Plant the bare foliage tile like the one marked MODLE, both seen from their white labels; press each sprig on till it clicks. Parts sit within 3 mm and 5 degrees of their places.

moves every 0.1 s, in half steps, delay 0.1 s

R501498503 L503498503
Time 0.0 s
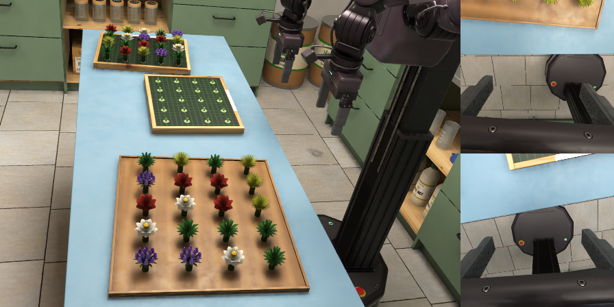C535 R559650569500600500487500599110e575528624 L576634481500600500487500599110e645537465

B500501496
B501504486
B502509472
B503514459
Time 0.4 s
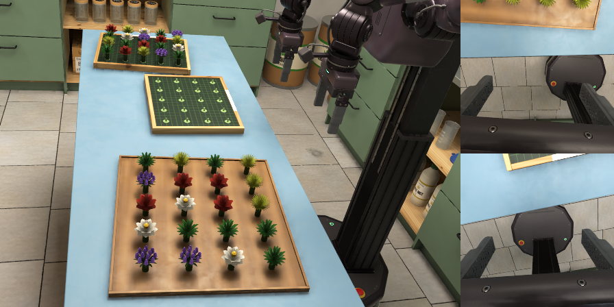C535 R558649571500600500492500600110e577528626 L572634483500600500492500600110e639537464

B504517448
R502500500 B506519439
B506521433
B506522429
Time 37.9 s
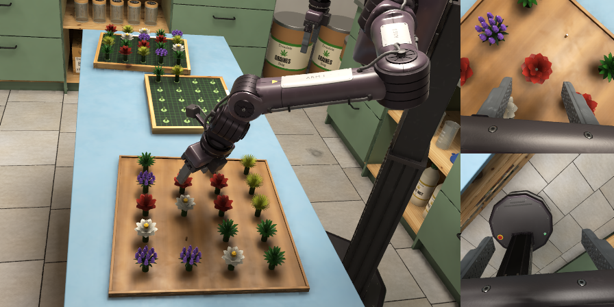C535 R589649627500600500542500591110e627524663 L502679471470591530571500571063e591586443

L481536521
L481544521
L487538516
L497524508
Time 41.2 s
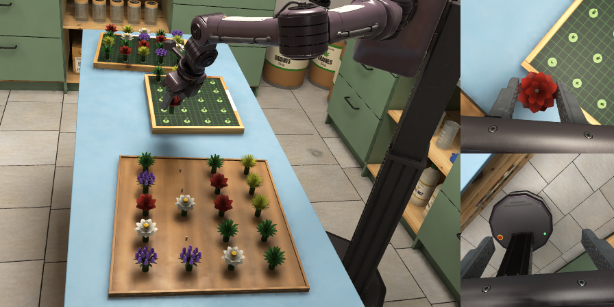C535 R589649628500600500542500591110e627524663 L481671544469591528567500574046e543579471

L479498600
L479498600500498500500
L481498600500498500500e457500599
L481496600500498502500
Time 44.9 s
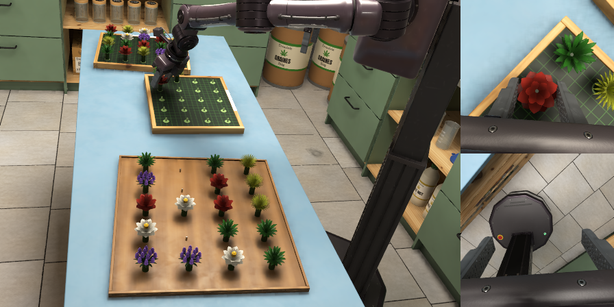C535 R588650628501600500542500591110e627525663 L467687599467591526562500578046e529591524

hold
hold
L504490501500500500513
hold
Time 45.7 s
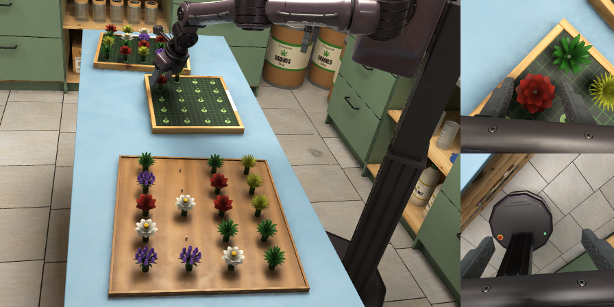C535 R589649628500600500542500591110e627525663 L468685599467590527562500578059e529590524

L500500498
L502486498
L505470497
L508452489
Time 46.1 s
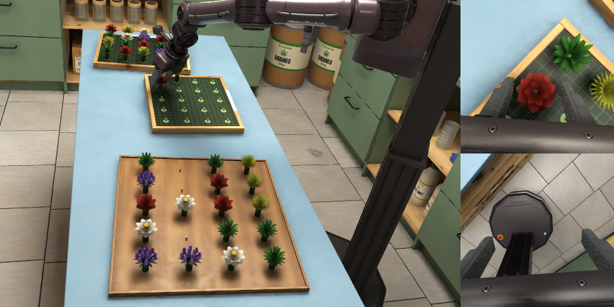C535 R589650628500600500542500591110e627525663 L468684599467591526562500578059e529589523

L514440474
L528456446500502500500
L542478419500502500504e503476411
L548492406500502500500
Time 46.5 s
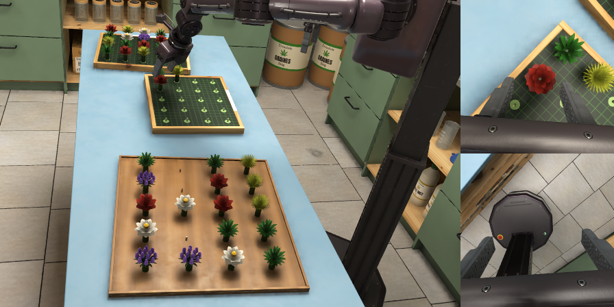C535 R589650628500600500542500591110e628525663 L472674591467591526563500578059e528583507

L548498406500504500500
L550502408
L550500408
L550500408498504500500e539494415
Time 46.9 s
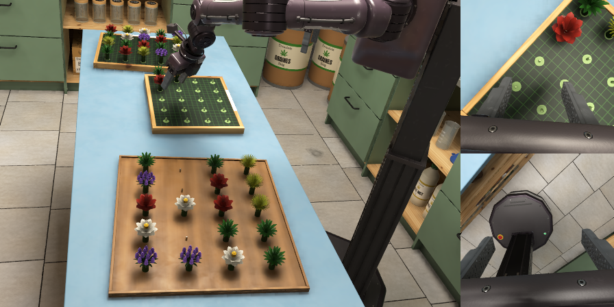C535 R589649627500600500542500591110e628525663 L483673570467590527564500577063e535581485

L550500408e544494418
L550500408500504498500e553498417
L550500408e562502420
L548498410500502500500
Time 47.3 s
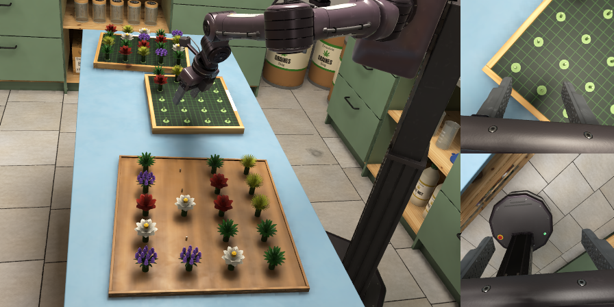C535 R589649628500600500542500591110e627525663 L493673549468591528566500575063e548581465

L550500408500502500500
L550500408500504500500
L550500410
L550500410498502500500
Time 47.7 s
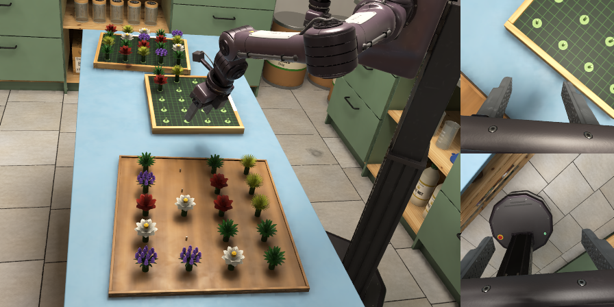C535 R589649627500600500542500591110e627525663 L504674528469590529568500574063e569583450

L550502410498502500500
L550506410500504498500
L547512414e592506479
L539516425500502500500
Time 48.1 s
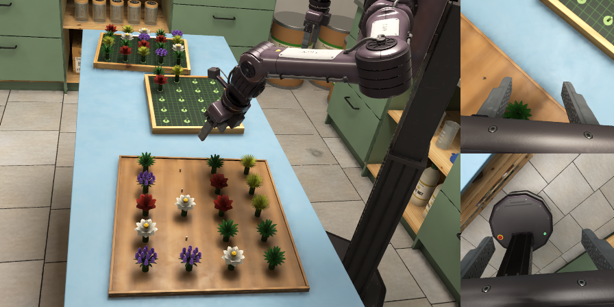C535 R589649627500600500542500591110e627525663 L514675508470591529569500572063e591584442

L533516438
L527512455500502500500
L518508472500504500500
L510502487
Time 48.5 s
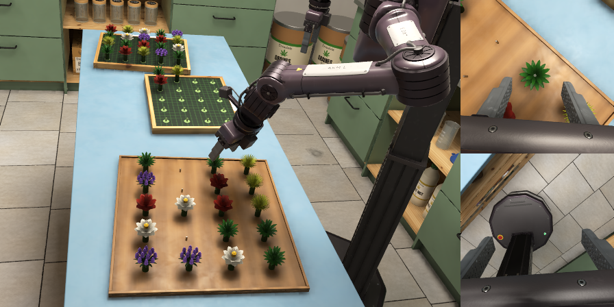C535 R589649627500600500542500591110e627525663 L521678495470591530571500571063e601583441

hold
L502498502
hold
hold
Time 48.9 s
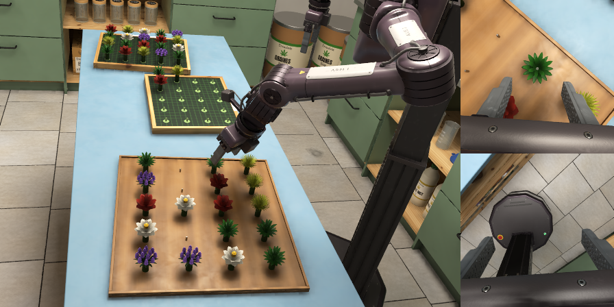C535 R589649628500600500542500591110e627525663 L521678494471591530571500570063e601583441

hold
hold
L502498502
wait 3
L495510509
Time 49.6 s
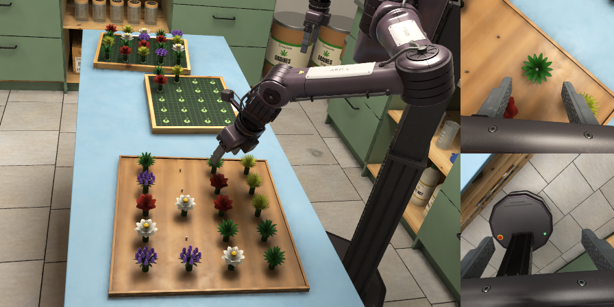C535 R589649628500600500542500591110e627525663 L521678495471591530571500570063e601583441

L487524518
L481538521
L481544521
L488536514
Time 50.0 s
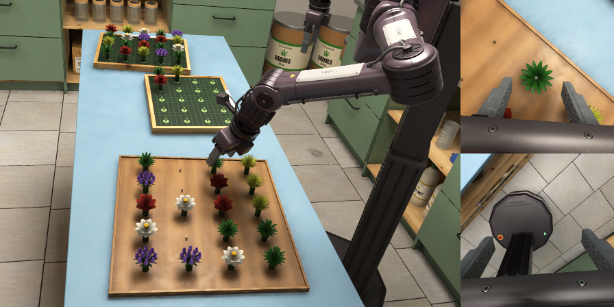C535 R589649628500600500542500591110e627525663 L517685498471591530571500570063e590583442

L497522508
L503510505
hold
hold
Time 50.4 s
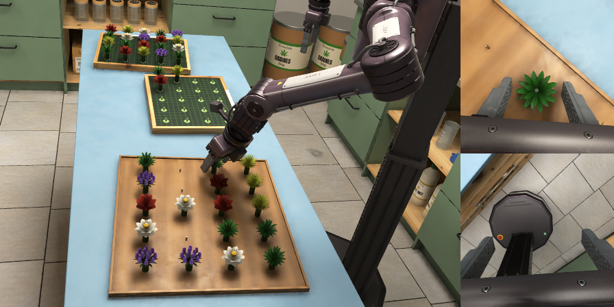C535 R589649627500600500542500591110e627525663 L516690500471591530571500570063e587583443

L502498500500500500470
hold
hold
hold
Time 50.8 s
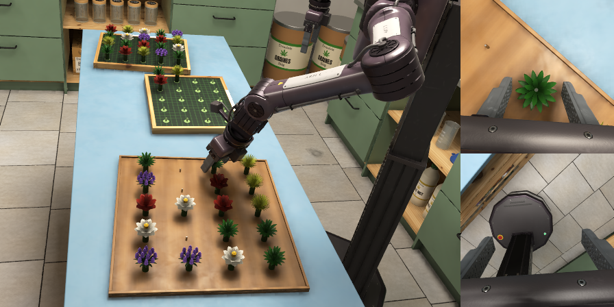C535 R589649628500600500542500591110e627525663 L516690500471591530571499570063e587583443

hold
hold
hold
hold
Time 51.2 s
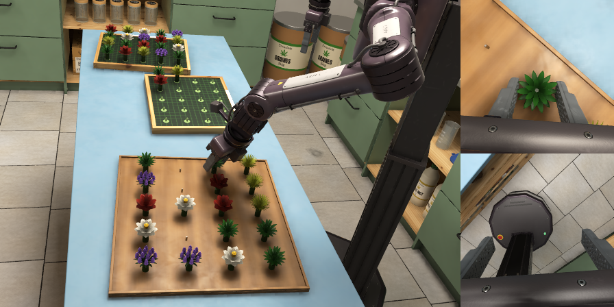C535 R589649628500600500542500591110e627525663 L516690500471591530571499570046e587583443

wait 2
L502480500
L502460502
L501434506
L501416518
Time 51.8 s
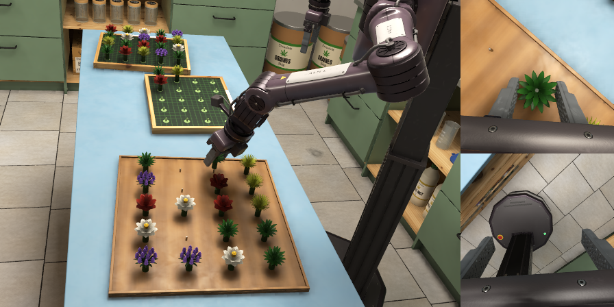C535 R589649627500600500542500591110e627525663 L516682500470591530571500570046e591583442

L495428550498498500500
L488450581
L483474601500498500500
L482492609
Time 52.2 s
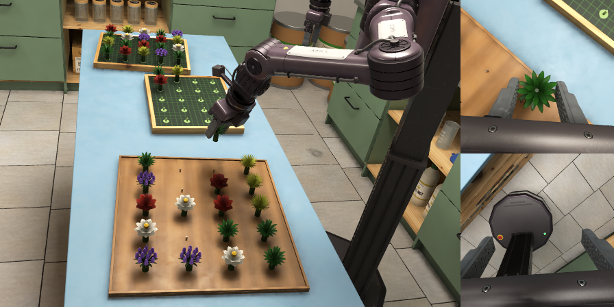C535 R589649628500600500542500591110e627525663 L513670516470591529570500571046e582583444

L484498611500498502500
L486498609500496502500
L488498607
L488498607502498500500e400492576
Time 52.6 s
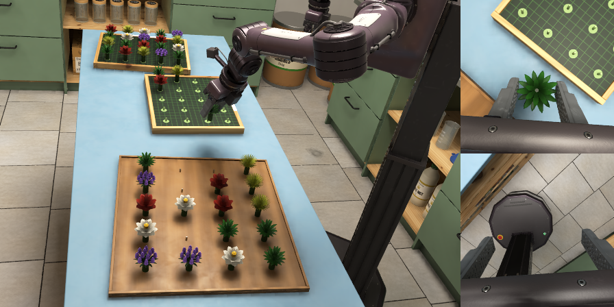C535 R589649628500600500542500591110e627525663 L509670540469591529568500573046e559582456

L486498609500498500500
L482496609500496500500
L486500607
L486498607500498502500
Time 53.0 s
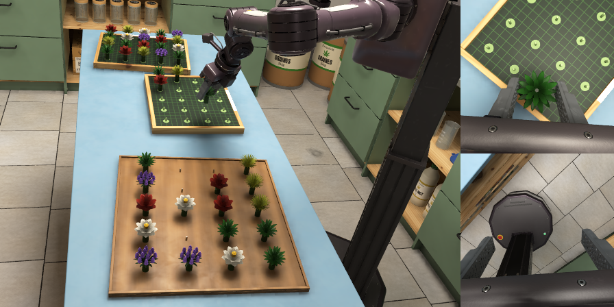C535 R589649628500600500542500591110e627525663 L505671565469591528567500574046e540581476

L486498607500498502500e446498609
L486496609e455498611
L486496609502496500500e468502610
L486498607
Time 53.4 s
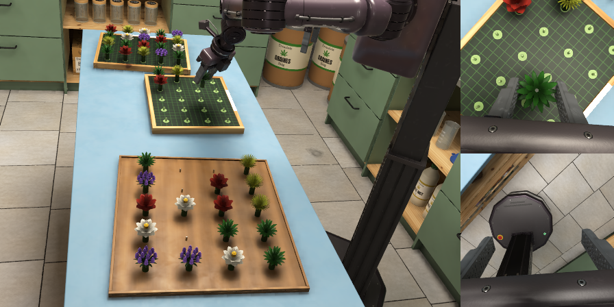C535 R589650628500600500542500591110e627525663 L501671589468591527565500576046e529581500

L484498607500498502500
L487498603500498502500
L488498593500498500500
L489498577500496500500e508502586
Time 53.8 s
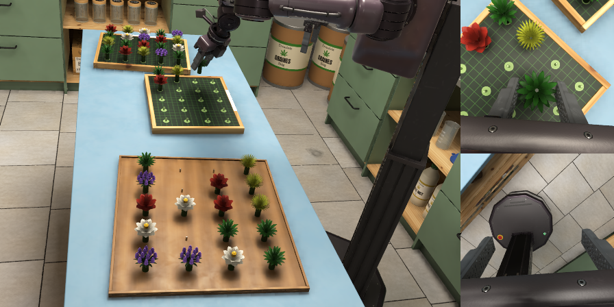C535 R589649628500600500542500591110e627525663 L498671612468591526564500577046e528583524

L494498554e509504562
L497496534502498502500e508508540
L498498514e505506521
Le503498510
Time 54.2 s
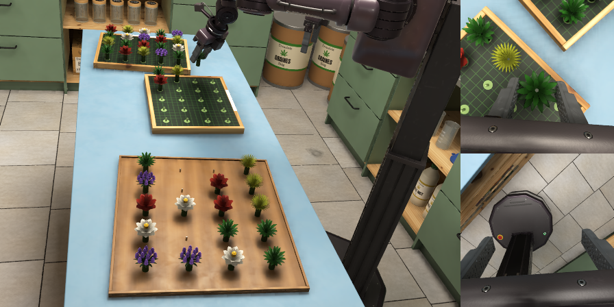C535 R589650628500600500542500591110e627525663 L496671622467591526562501578046e530584533

hold
hold
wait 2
L501498496
L501498494
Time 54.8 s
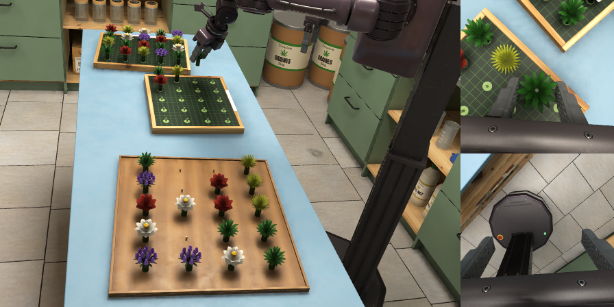C535 R589649628500600500542500591110e628525663 L496671621467591526562500578046e530583533

hold
hold
hold
L500526500
L498552502
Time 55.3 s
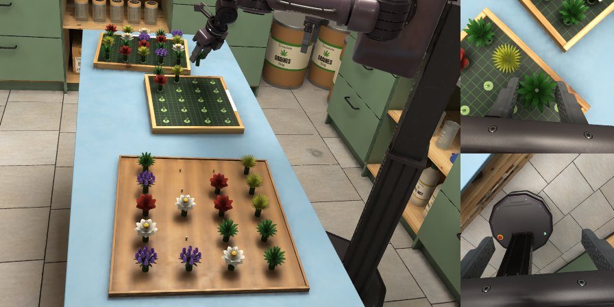C535 R589649628500600500542500591110e628525663 L496671621466590526562500578046e530585533

L498554500
L500544498
L502536498
L504528499
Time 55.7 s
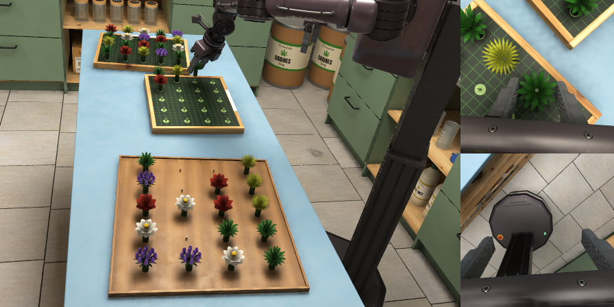C535 R589650628500600500542500591110e628525663 L495683621467591526562500578046e531591535

L503526496
L500528498
L502526498
L503536496
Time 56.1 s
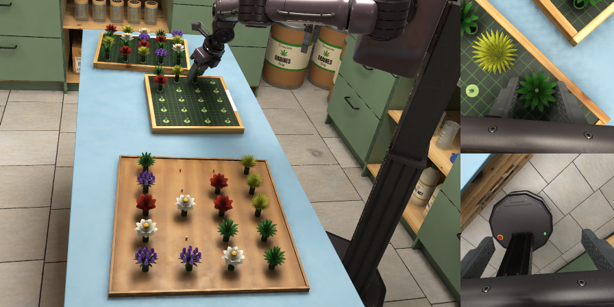C535 R590649628500600500542500591110e627525663 L495687621466590527562500578046e531593536

hold
L503532496
L503514496e502500510
L503494496e499488506
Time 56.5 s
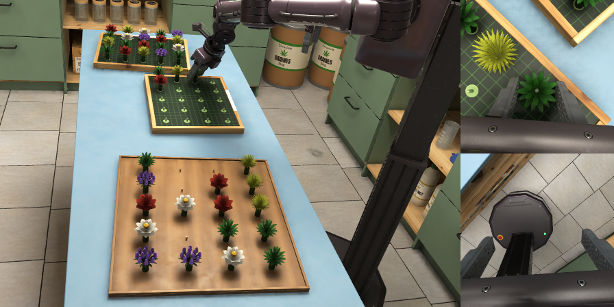C535 R590649627500600500542500591110e627525663 L495687621465590527562500578046e532593536

L503490496
hold
hold
hold
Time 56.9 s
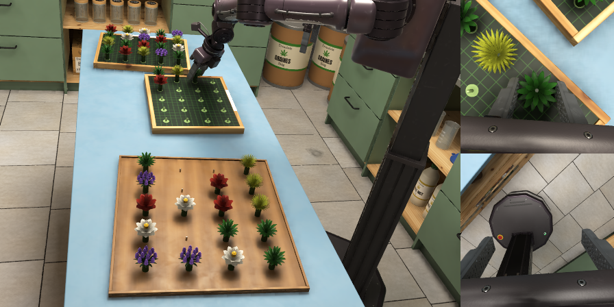C535 R589650628500600500542500591110e628525663 L495687621467590526562500578046e531592536

L502490498500500500513
hold
hold
hold
hold
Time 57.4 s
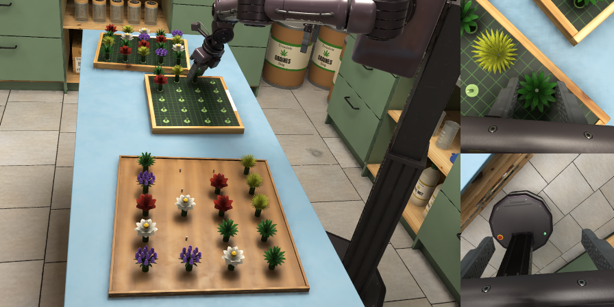C535 R589649628500600500542500591110e628525663 L495686622466590527562500578058e531591535

hold
L503500496
L500486498
L501470496
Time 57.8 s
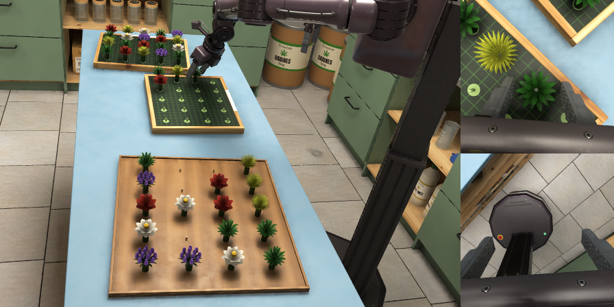C535 R589649628500600500542500591110e627525663 L496685621467591526562500578059e531591535

L500452484
L499440465
L493456434e487472437
L488482405500502500504e490478418
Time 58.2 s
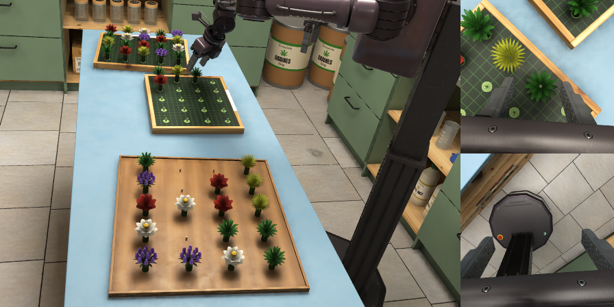C535 R589649628500600500542500591110e627525663 L495675616466590527562500578059e528585526

L485496393e496486406
L486498391500502500500
L486500391500504500500
L487500393
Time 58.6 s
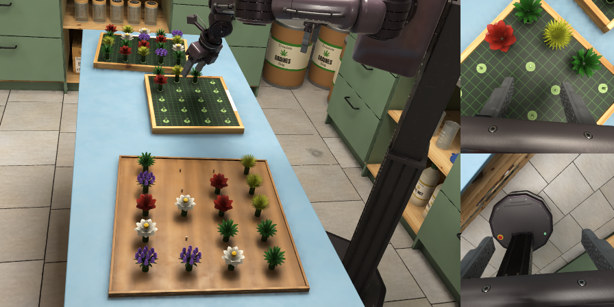C535 R589649628500600500542500591110e627524663 L491674593467590527564500577063e529583503

L487498395498502500500e520490416
L487498395498502500500e526490419
L487498395500502498500e534494420
L487500395500502500500
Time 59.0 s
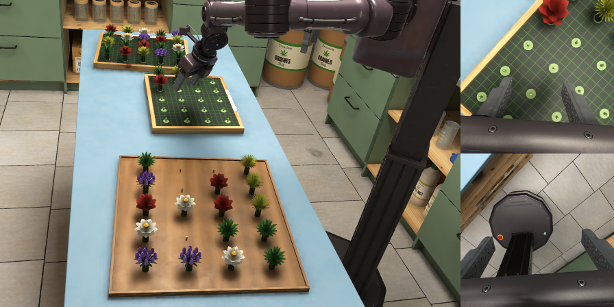C535 R589649628500600500542500591110e627524663 L488674569468591527565500576063e536581483

L487500395500504500500
L487498395
L489498395500502500500
L489498395500502500500
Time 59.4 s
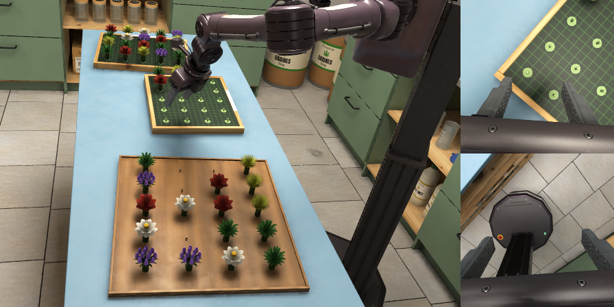C535 R589649627500600500542500591110e627525663 L485674545468591528567500574063e547581466

L487498395500502500500
L487498397500502500500
L487500397498502500500
L487502395498504500500
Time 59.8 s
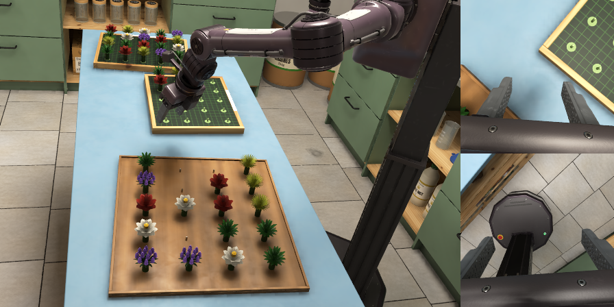C535 R589649627500600500542500591110e627525663 L481674521469590529568500573063e558582456

L487504395
L489510399500502500500
L491514412
L493514426500502500500
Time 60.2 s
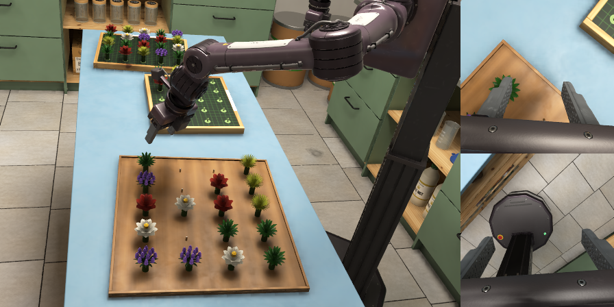C535 R589649627500600500542500591110e627525663 L478676498470591529570500572063e564582452

L495512449
L499508467500502502500
L500502486
L503498496
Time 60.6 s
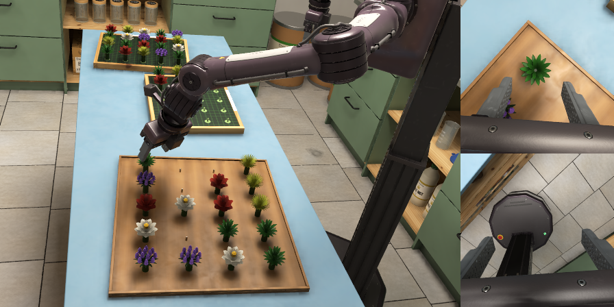C535 R589649627500600500542500591110e627525663 L477678487470590530571500570063e565582452

hold
hold
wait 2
L503498505
L503496507
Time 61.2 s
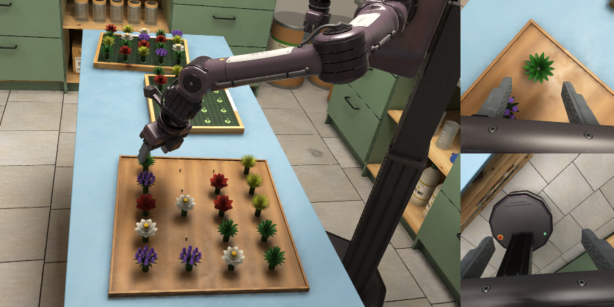C535 R589649627500600500542500591110e627525663 L477678488470590530571500570063e565582452

hold
hold
hold
L495510509
L487524518
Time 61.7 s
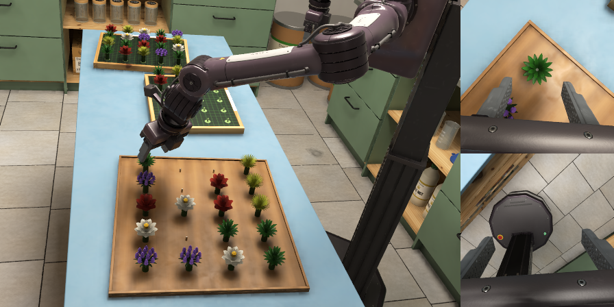C535 R589649627500600500542500591110e627525663 L476679488470590530571500571063e563583453

L483538522
L481544521
L487536516
L497522508
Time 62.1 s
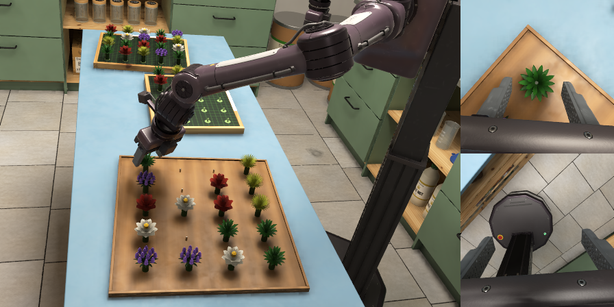C535 R589649628500600500542500591110e627525663 L472688493470591530571500570063e556585458

L502508502
L504500501
hold
L502498500498500500470
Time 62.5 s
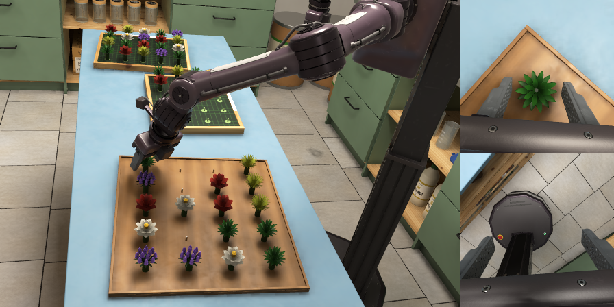C535 R589649627500600500542500591110e627525663 L472690493470590530571500570063e556585458

hold
L502496502500500500500
hold
hold
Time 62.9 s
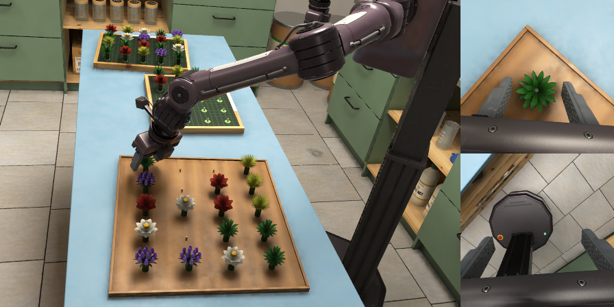C535 R589649628500600500542500591110e627525663 L471690493470591530571500570059e555585459

hold
hold
hold
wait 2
L502482500
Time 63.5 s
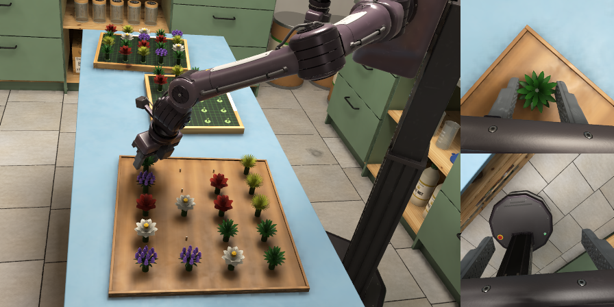C535 R589649628500600500542500591110e627525663 L472690493470591530571500570046e555585458

L502462500
L505434505
L506416517
L509424548
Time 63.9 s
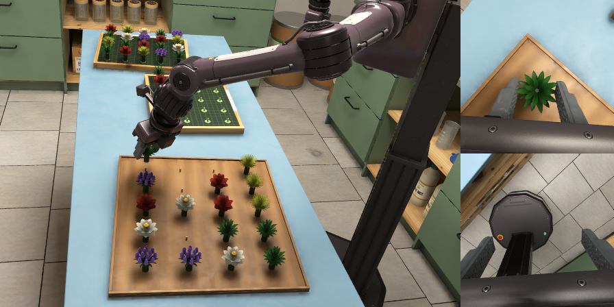C535 R589649627500600500542500591110e627525663 L472677495470591530571501570046e559583455

L512448581500498500500
L511472601500496500500
L512490609
L514500609500498500500e457496534
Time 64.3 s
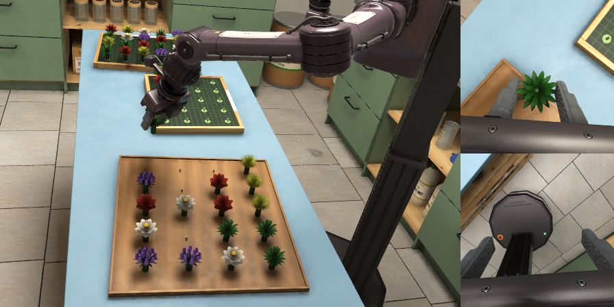C535 R589649628500600500542500591110e627525663 L474670515469591529570500572046e556582458

L517500608500496500500e454494540
L517496608
L517498608500498500500
L516498610500496500500
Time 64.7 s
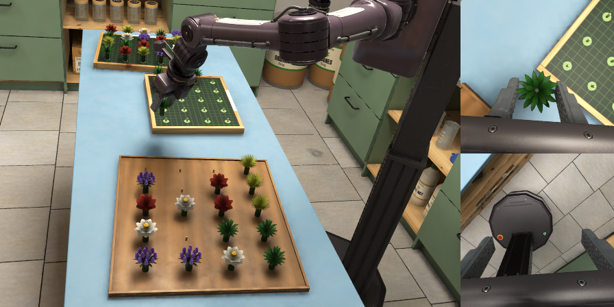C535 R589649627500600500542500591110e627524663 L477670539469591528568500573046e546582467

L514498609
L515498607500498500500e453504570
L515498607500496500500e454498578
L515498607
